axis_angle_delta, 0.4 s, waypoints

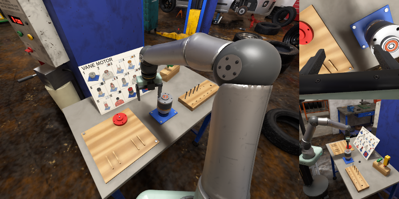R 519 175 161, -1 0 -100, 30 -95 0, 97. Base. Head 2 45. Camera 14 153 645, 70 3 -71, 4 -100 0

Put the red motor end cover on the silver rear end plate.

position: -3.4 14.5 -4.8; rotation: 0.01 0.00 1.00 18.2
base: 0.0 0.0 0.0
head: -0.1 0.0
